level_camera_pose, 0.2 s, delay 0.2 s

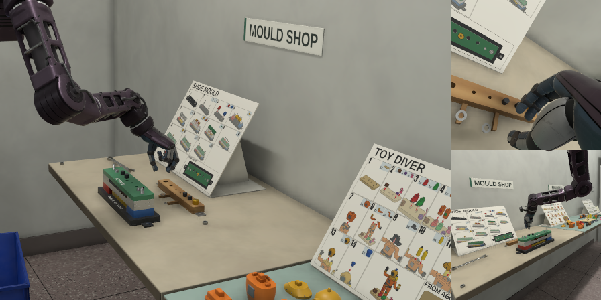R -151 489 1565, -1 100 0, 100 1 10, 21, tips 13 23 104, 20 56 106, 5 57 105, -8 34 55, -18 32 50. Base. Camera 594, 1 27 96, 100 -4 0
R462622641499600500600501510021t500500500i500500500m500500500r500500500l500500500 B500500500

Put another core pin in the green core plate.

R478632646500600500600500499021i500501500m500501500r500500499
